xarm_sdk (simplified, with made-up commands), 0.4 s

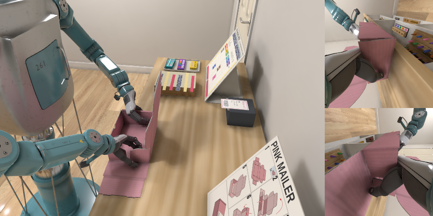R 451 -99 816, 67 7 -74, -7 100 3, 57, tips 14 11 124, 18 83 125, 4 84 125. L 444 113 828, 75 -1 -66, -4 100 -6, 5, tips 11 -36 123, 20 -55 123, 4 -56 124. Base. Camera 647 -760 1489, -12 82 -56, 99 15 1
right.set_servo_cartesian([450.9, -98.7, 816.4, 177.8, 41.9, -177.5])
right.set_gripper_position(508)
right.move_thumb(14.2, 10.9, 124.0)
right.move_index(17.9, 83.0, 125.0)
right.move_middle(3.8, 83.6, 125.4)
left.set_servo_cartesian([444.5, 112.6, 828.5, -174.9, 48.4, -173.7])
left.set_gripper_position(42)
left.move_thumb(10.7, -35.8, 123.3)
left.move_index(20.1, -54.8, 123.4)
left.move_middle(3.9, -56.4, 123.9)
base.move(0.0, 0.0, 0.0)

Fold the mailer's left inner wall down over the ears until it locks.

right.set_servo_cartesian([451.2, -101.1, 807.6, 179.5, 41.2, -176.7])
right.set_gripper_position(452)
right.move_thumb(15.2, 16.4, 124.0)
right.move_index(20.9, 76.0, 125.0)
right.move_middle(3.8, 77.1, 124.9)
left.set_servo_cartesian([444.9, 114.8, 812.4, -176.0, 49.9, -175.2])
left.set_gripper_position(0)
left.move_thumb(15.1, -46.8, 119.9)
left.move_index(20.1, -51.0, 121.8)
left.move_middle(4.0, -54.4, 123.2)
base.move(0.1, 0.0, 0.0)
